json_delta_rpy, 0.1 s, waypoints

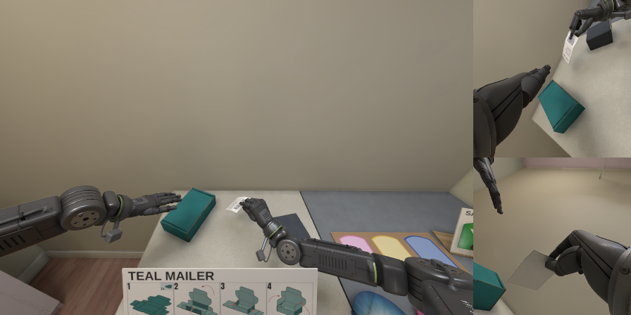R 522 -68 989, 77 52 -38, 31 21 93, 0, tips 12 36 103, 14 42 105, 5 38 52, -9 36 47, -18 35 43. L 465 203 1017, 7 -7 -99, -73 68 -10, 25, tips 46 -87 62, 23 -120 81, 4 -129 86, -14 -121 82, -33 -104 72. Base. Camera 142 -8 1452, 83 -8 -55, -10 -100 0

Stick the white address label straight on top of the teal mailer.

{"right": {"position": {"x": -0.3, "y": -0.6, "z": 0.2}, "thumb": {"thumb_x": 2.9, "thumb_y": 17.9, "thumb_z": -8.4}, "index": {"index_x": 4.1, "index_y": -22.7, "index_z": -12.1}, "middle": {"middle_x": 0.0, "middle_y": 0.1, "middle_z": 0.8}, "ring": {"ring_x": -0.2, "ring_y": 0.2, "ring_z": 0.0}, "little": {"little_x": 0.6, "little_y": -0.9, "little_z": 0.8}}, "left": {"position": {"x": -0.1, "y": -0.3, "z": 0.1}, "rotation": {"roll": -0.1, "pitch": 0.0, "yaw": -0.5}, "grip": 0.30, "thumb": {"thumb_x": 0.0, "thumb_y": 0.1, "thumb_z": 0.0}, "index": {"index_x": 0.1, "index_y": -0.2, "index_z": -0.2}, "middle": {"middle_x": -0.1, "middle_y": 0.6, "middle_z": 0.5}, "ring": {"ring_x": 0.2, "ring_y": 0.6, "ring_z": 0.8}, "little": {"little_x": 0.4, "little_y": 0.6, "little_z": 0.5}}, "base": {"forward": 6.2, "left": -0.9, "turn_left": 3.5}}
